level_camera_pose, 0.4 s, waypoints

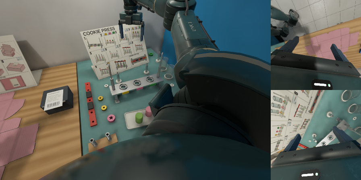R -21 259 668, 1 100 -1, 95 -1 -30, 110. L -526 207 -99, 0 100 0, -99 0 16, 110. Base. Head -52 47. Camera 503, 0 73 69, 100 0 0
R495565417501600499595499470110 L368552225500600500401500516110 B500500500 E500500

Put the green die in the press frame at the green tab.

L369552225500600500401500516110 B498463501
